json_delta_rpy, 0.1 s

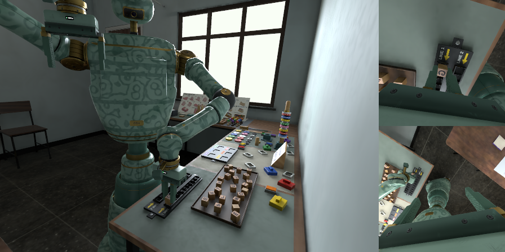R 385 -147 469, 0 0 -100, 0 -100 0, 110. L 421 102 41, -1 1 -100, -72 -70 0, 21. Base. Camera 965 6 437, -93 27 -24, 27 96 4

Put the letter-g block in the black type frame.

{"left": {"position": {"x": -0.1, "y": 0.4, "z": -3.1}, "grip": 0.12}}
